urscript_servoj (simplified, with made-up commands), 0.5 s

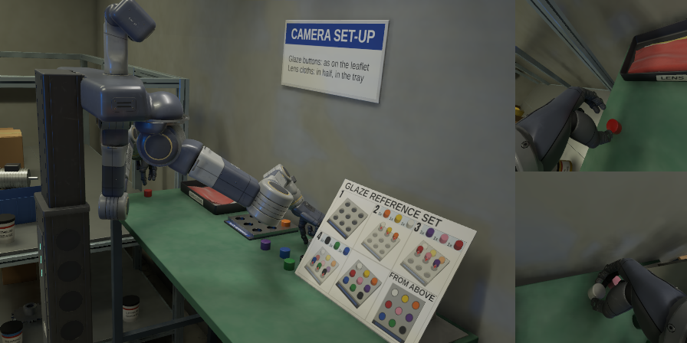R joints 30 64 -90 78 24 -86 99, 595 -189 25, 8 0 -100, 71 -70 6, 26, tips 15 25 124, 24 67 125, 7 66 125, -10 40 63, -21 40 56. L joints 80 4 -15 122 16 -88 -13, 287 491 70, 9 0 -100, -70 -71 -6, 43, tips 15 -18 125, 24 -76 126, 6 -76 126, -10 -40 66, -22 -39 60. Torso joints 607. Base. Camera -327 -1313 627, 51 82 -26, 86 -51 6
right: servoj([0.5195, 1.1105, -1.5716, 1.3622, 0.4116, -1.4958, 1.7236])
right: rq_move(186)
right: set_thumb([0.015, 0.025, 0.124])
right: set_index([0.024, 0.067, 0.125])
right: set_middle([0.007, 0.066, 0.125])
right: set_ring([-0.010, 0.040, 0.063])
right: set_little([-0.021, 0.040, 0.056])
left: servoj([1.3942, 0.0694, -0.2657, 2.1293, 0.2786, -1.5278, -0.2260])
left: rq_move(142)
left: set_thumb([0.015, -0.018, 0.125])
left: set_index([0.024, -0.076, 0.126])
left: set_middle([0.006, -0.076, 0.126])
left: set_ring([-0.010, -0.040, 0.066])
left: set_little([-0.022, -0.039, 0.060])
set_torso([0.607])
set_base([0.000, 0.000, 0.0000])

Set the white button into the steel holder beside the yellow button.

right: servoj([0.5037, 1.1336, -1.5416, 1.3808, 0.4298, -1.5371, 1.7123])
right: rq_move(225)
right: set_thumb([0.015, 0.031, 0.123])
right: set_index([0.024, 0.064, 0.124])
right: set_middle([0.006, 0.063, 0.124])
right: set_ring([-0.010, 0.041, 0.058])
right: set_little([-0.021, 0.041, 0.053])
left: rq_move(141)
left: set_middle([0.006, -0.076, 0.125])
left: set_little([-0.021, -0.039, 0.060])
set_base([0.000, 0.000, -0.0002])
